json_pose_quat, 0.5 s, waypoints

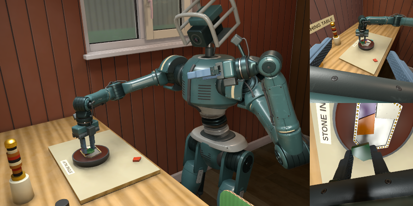R 555 -227 98, 0 0 -100, -96 -28 0, 34. L 345 243 454, 41 -89 -22, -90 -36 -24, 110. Base. Camera 962 839 649, -56 -77 -31, -79 61 -6
{"right": {"position": [0.555, -0.227, 0.098], "rotation": [0.000, -0.801, 0.599, -0.002], "gripper": 0.034}, "left": {"position": [0.345, 0.243, 0.454], "rotation": [0.270, 0.601, -0.498, 0.563], "gripper": 0.110}, "base": [0.000, 0.000, 0.000]}

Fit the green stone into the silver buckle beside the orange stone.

{"right": {"position": [0.550, -0.241, 0.088], "rotation": [-0.003, -0.734, 0.679, 0.001], "gripper": 0.031}}
